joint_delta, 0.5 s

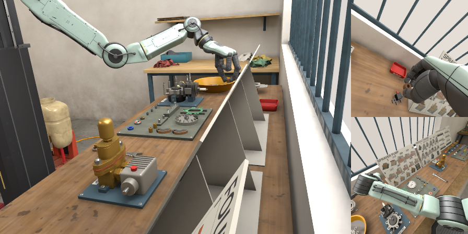R joints -32 41 70 -33 -78 44, 770 302 128, 15 -6 -99, 95 -27 16, 15, tips 20 38 149, 31 72 150, 8 72 150, -14 51 68. Torso joints 640. Base. Camera 936 -872 363, -32 89 -32, 95 31 -7

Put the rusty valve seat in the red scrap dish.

R496554390491551540485t500512497i499495498m499494497r500499501 B500500500
